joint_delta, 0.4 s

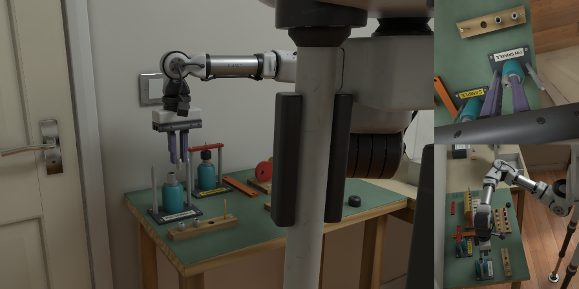R joints 18 106 -82 112 -71 91 -103, 576 288 155, -1 0 -100, -32 95 1, 15. Torso joints 613. Base. Camera -325 350 420, 95 -17 -25, -18 -98 -1

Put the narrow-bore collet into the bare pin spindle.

R470498486442488505471485 B500500500
